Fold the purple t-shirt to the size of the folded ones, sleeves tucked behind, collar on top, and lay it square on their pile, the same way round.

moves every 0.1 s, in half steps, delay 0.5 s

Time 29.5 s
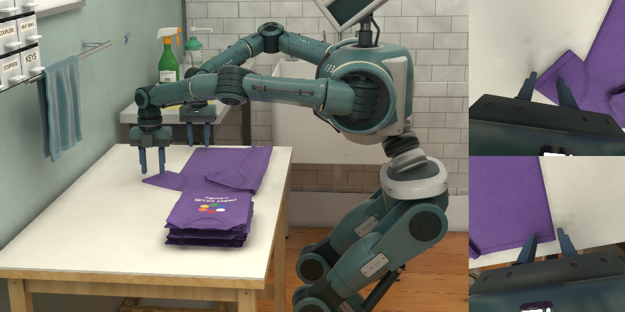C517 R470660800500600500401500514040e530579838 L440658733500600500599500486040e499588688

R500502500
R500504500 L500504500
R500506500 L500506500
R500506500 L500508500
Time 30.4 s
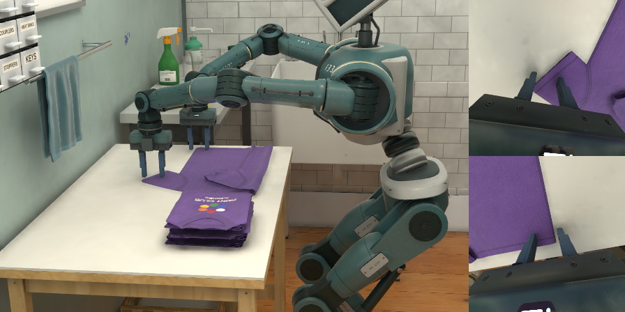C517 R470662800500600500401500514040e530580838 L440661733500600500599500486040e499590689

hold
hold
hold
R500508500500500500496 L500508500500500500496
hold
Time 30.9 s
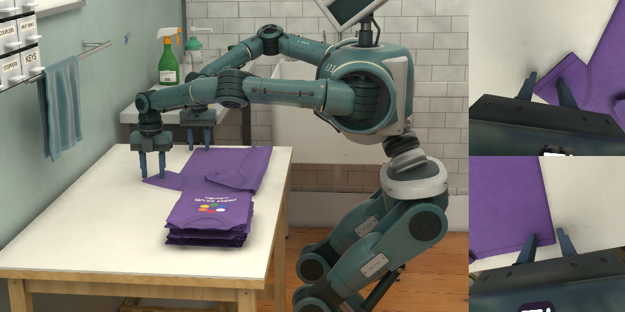C517 R470663800500600500401500514040e529581837 L440661733500600500599500486040e499590689

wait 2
R498506501
hold
R498508501
hold
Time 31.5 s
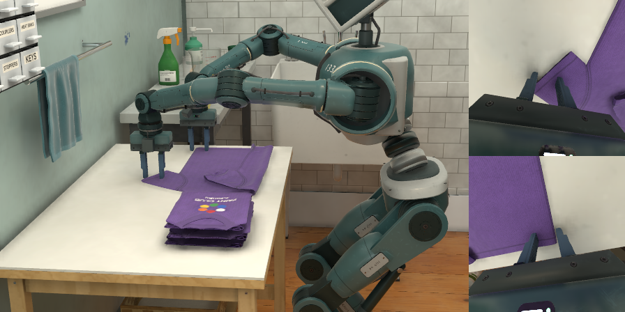C517 R471663800501600500401501514036e529581837 L441661733500600500599500486036e499590689

hold
hold
R498506501
hold
R498508501
hold
hold
hold
hold
hold
R498506501
hold
R498508501
hold
hold
hold
hold
hold
hold
hold
hold
hold
hold
hold
hold
R498506501
hold
R498508501
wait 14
R498506501501500502496 L497510499498500501495
hold
R499508503498500501497 L500508500
hold
R498508501500500500497 L497508499500500500496
hold
R498508501501500502497 L497508499500500500496
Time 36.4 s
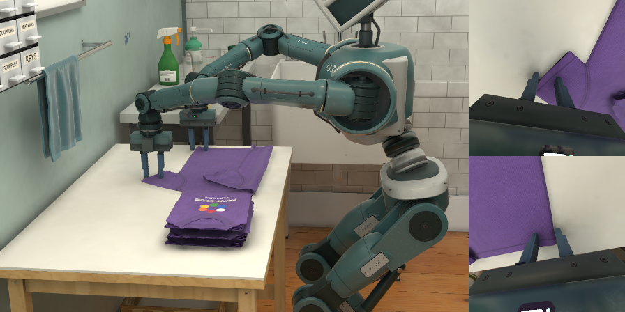C517 R470663800500600500401500514033e529581837 L440661733500600500599500486032e499590689

hold
R499508503500502500495 L500508500501500502496
hold
R499508503500500500496 L497510499500500500495
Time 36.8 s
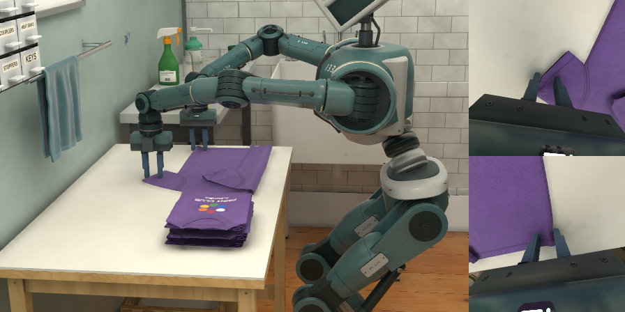C517 R470663800500600500401500514027e529581838 L440661733500600500599500486028e499590689

L497508499
R498508501500500500496 L497508499500500500496
hold
R498508501502500499496 L500508500500500500496
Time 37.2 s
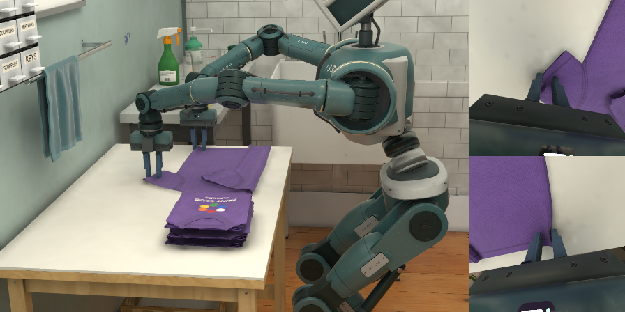C517 R470663800500600500401500514019e529581838 L441661733500600500599500486020e499590689

hold
R499508503500500500495 L499508498500500500495
hold
hold
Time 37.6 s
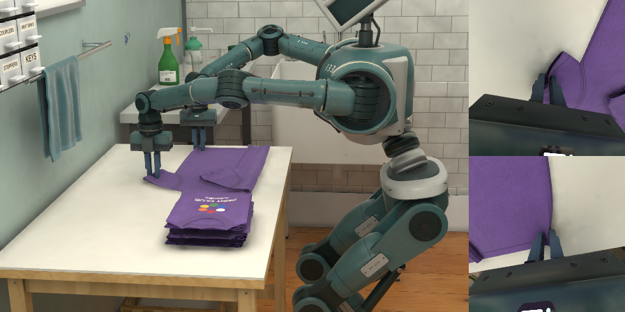C517 R470663800500600499401500514012e530581838 L440661733500600500599500486012e499590689

hold
hold
hold
hold
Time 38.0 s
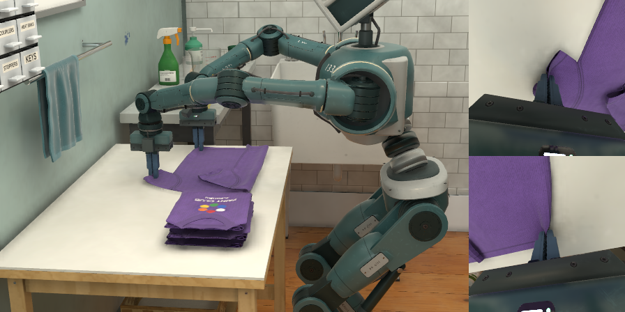C517 R470663800500600500401500514003e529581837 L441661733500600500599500486002e499590689

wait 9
R501504502501500502500 L499502498499500503500
R501502502502500503500 L500494500500500504500
R501498502501500506500 L500486500501500506500
R503494501502500508500 L502480499501500506500
R503492501502500508500 L505476497499500507500
R502490499502500508500 L508474498499500507500
R503490498500500509500 L511474499502500508500
R504488500500502509500 L514474497502500508500
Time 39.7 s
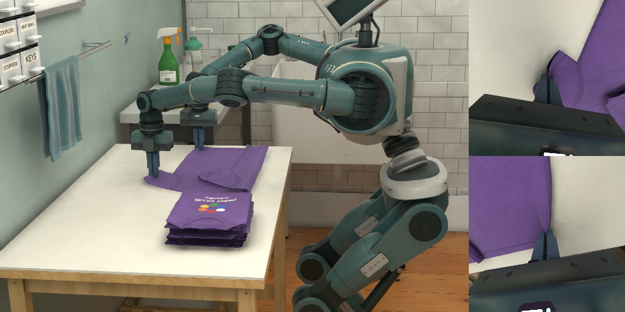C517 R470663800498600500401498514003e530580838 L441660733498600501599502486002e499589688

R507488501500502509500 L517472497502500508500
R508488498500500509500 L520472498500500509500
R510490497500500509500 L523472496501500511500
R511488499501500511500 L527472494501500511500
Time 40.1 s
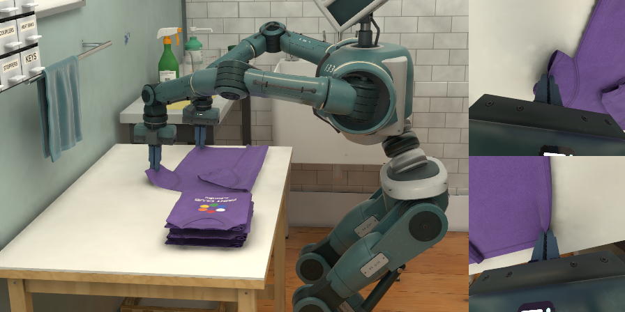C517 R471661800492600501401492514003e532578840 L442655733493600501599507486002e499583683

R512488500501500511500 L531472494501498511500
R513490499501500511500e515498515 L534474495501500511500
R513490499501500511500e516502516 L537476496501500511500
R515490498502500512500e517504518 L539478492500500509500
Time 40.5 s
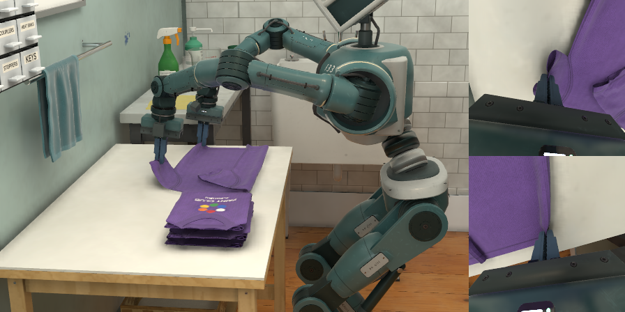C517 R473658800486599502402486514003e534576842 L446649732486599502598514486002e501576677

R517490497502500512500 L542482493503500510500
R517492497501500511500 L544484493501500511500
R517494497501500511500 L546486493501500511500e525462484
R519496496502502512500 L546490493501500511500e523464485
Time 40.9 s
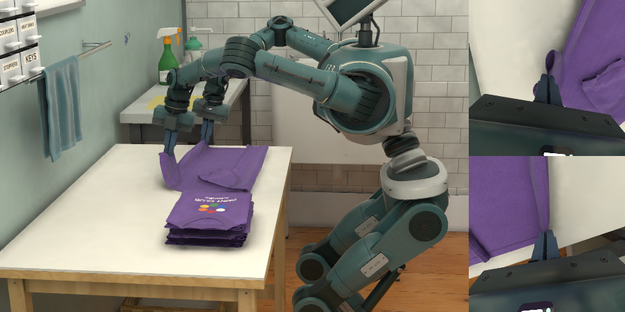C517 R475656799478598503403478514003e538574845 L452643731477597503596523486002e504568671

R519498496502500512500 L549494493501500511500e517480477
R519498496501500511500 L548498492501500511500e510494474
R518500499501500511500 L546502493501500511500e512494480
R517500497502500512500e512514514 L544504493502500512500e512488489
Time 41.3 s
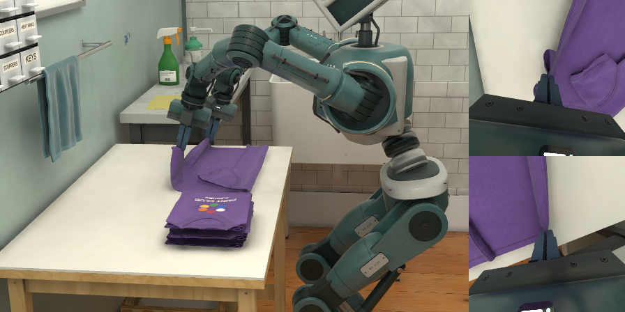C517 R479654799470595504406470513003e542574848 L462639730470595504594530486002e508561665

R517502497502500512500e511520515 L543508494501500511500
R515504498501500511500e511520515 L540510494501500511500
R515506498501500511500 L538514495501500511500
R513506499501500511500 L536516494501500511500
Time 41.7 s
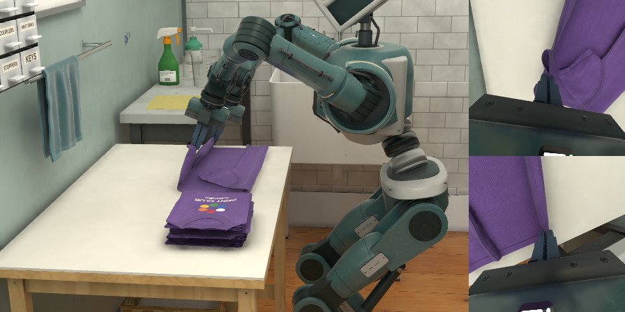C517 R483653798462592506409462513003e544574851 L472638728462592506591538487002e512556661

R512508498501500511500 L531520494501500511500
R512508498501500511500 L528522496501500511500
R509508500501500511500 L526522497500500509500
R509510500501500511500 L521522497500500509500
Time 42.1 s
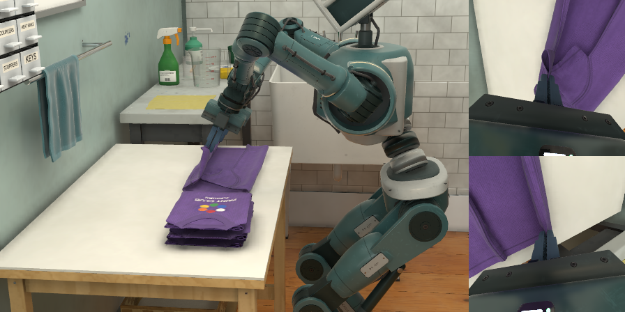C517 R486654798455589507412454512003e547577854 L481640727454589507588546487002e515553659

R508510498500500509500 L517524497500500509500
R506510499500500509500 L514526497500500509500
R504508500502500508500 L512524498500500509500e485514522
R502508499502500508500 L508524498502500508500e487514521
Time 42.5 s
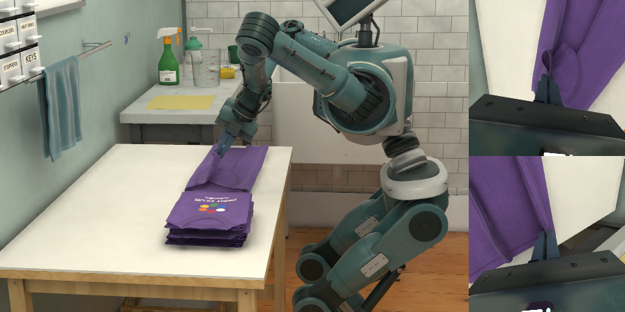C517 R489655797448585508416447512003e548579855 L487644726448585508584553488002e514553660

R502508499500500509500 L506522499502500508500e486518519
R502510499499500507500e500520504 L504520500501500506500e485522515
R502508499501500506500e501524506 L504518500501500506500e484526509
R500506500501500506500e500524504 L502518499501500506500e486530503
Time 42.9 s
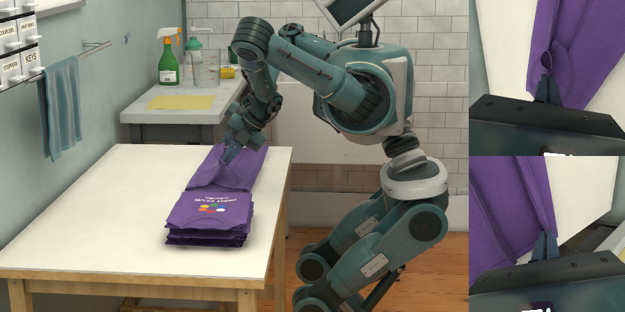C517 R491657797442581508420442511003e548582856 L491650725442581508580558488002e511556664

Re502514503 Le491520500
hold
R500500500
hold
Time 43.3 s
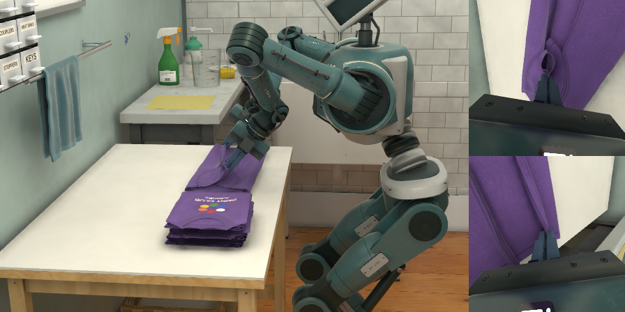C517 R491659797438578509423437511003e548585856 L492654725438578509577563489002e508560668

hold
hold
R500498500500500500511 L500498500500500500512
R500496500500500500525 L500498500500500500526
R500496500 L500498500
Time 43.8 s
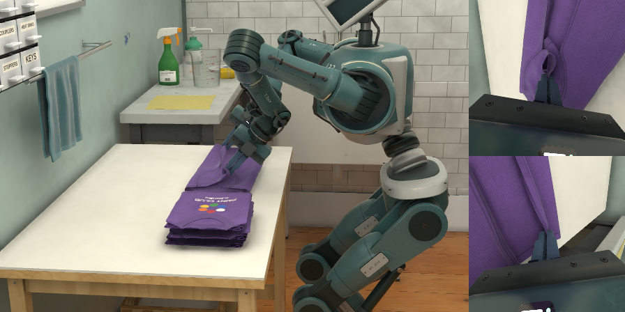C517 R491660797436577509424436510003e548588857 L492656725436577510576564489002e506564668

R501496502 L502498499
R504502500499500494500 L506498499500500496500
R508502498499500489500 L512498500499500489500
R511502499498500485500 L517498497497500486500
R513504499499500482500 L521500497497500483500
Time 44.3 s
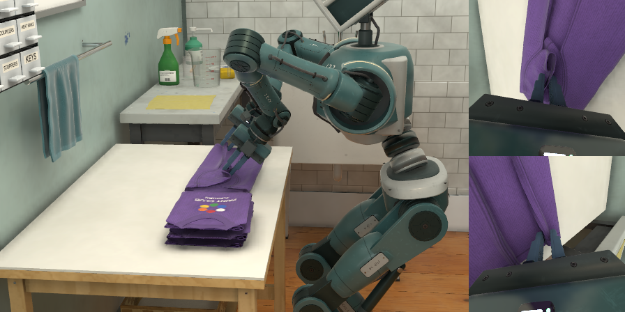C517 R491659797436577509424436510019e548587857 L492656725437577510576564489015e506563668

R515504498498500480500 L523500496496500481500
R514502497497500479500 L526500497497500479500
R515502498496500477500 L528502496496500477500
R515502498495500475500 L528502496495500475500
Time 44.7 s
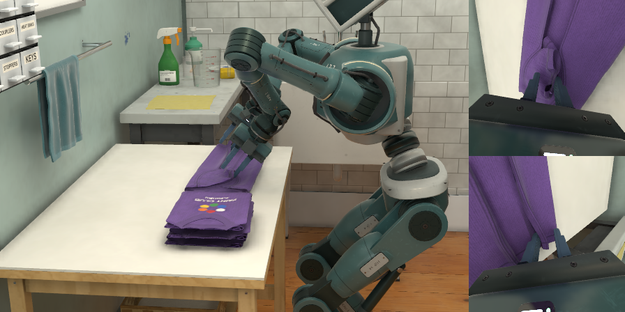C517 R492659797439579509422438511028e549586857 L494655725439579510578562489028e507562667

R517500497496500472500 L528500496496498472500
R515498498496500472500 L528498496496498472500
R515498498496500472500 L525498495496500472500e508494486
R515496498496500472500e491484489 L523496496496500472500
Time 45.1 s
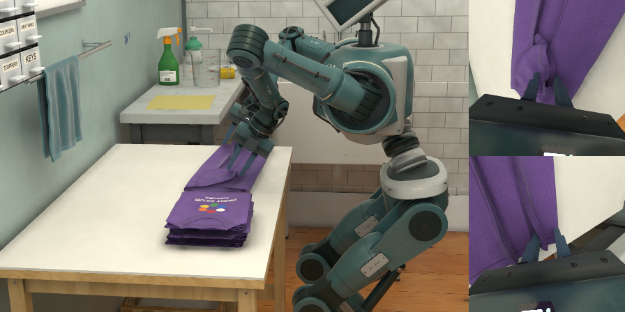C517 R495659796451587507414450512028e549584857 L499655724451587508586550488028e509560664

R512492498498500471500e490482490 L521492497496500472500
R511488499498500471500 L520490498496500472500
R509486500496500472500 L517488497496500472500
R506482499496500477512 L513482499497500474512
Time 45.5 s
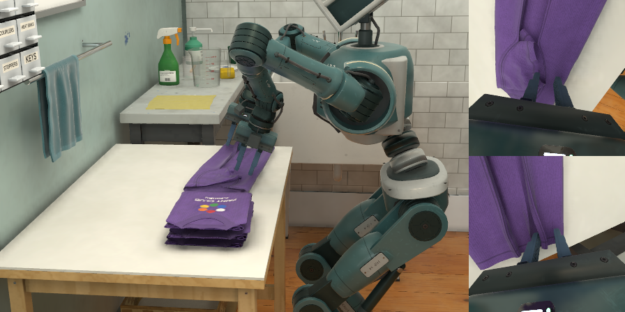C517 R498659796468595505406468513028e548582856 L504655723468595504594532487028e510559661

R506478499497500486500 L511478499498500485500
R506474499 L508476498
R504474500 L506474499
R503472501 L504472500
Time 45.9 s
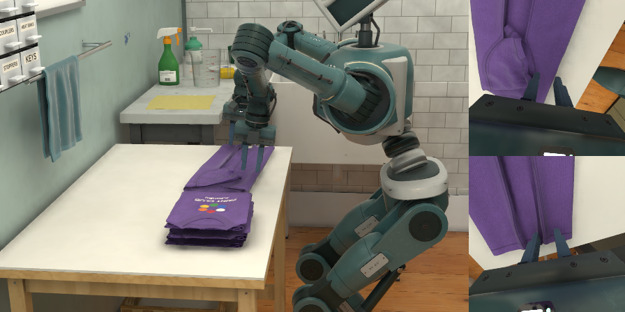C517 R501658796489599502402488514028e546579854 L509654723488599502598512486028e511559658

R500472500 L500472500
R502470499 L500472500
R500474500 L500474500
R500478500 L500478500
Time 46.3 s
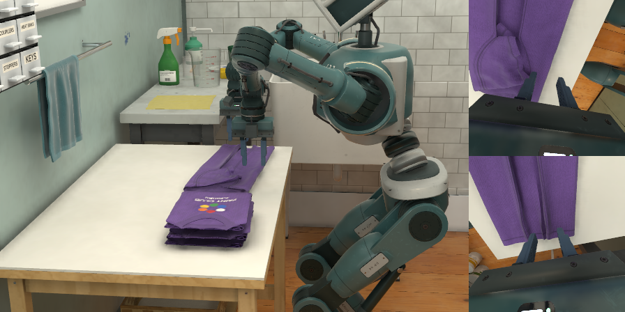C517 R502653795500600500401500514040e546578853 L512649722500600500599500486040e512560655

R500486500 L500486500
hold
hold
hold
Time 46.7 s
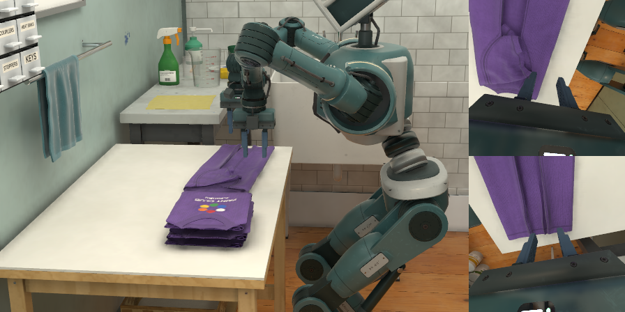C517 R502647795500600500401500514040e547576854 L512643722500600500599500486040e514558654

R495500503502512499500 L500502500500508500500e502494503
R489500504501522497500 L501502502498516501500e499496507
R487500505499528498500 L501500506498520501500
R488500507500530500500 L503500510499522503500
